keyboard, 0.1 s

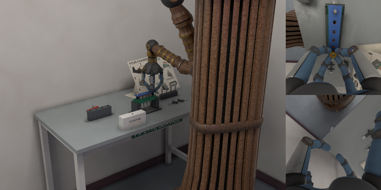R 492 740 2277, 1 100 0, -62 0 79, 32, tips 0 -25 163, 146 0 157, 0 26 163, -146 0 157. L 57 760 2150, 1 100 0, -99 1 10, 22, tips 0 20 178, 21 0 179, -1 -21 179, -20 -1 178. Base. Camera 909, 0 35 94, 100 1 0

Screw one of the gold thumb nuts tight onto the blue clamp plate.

L> q11 z2 thumb 0 2 -1 index 2 0 -1 middle 0 -2 0 ring -1 0 0
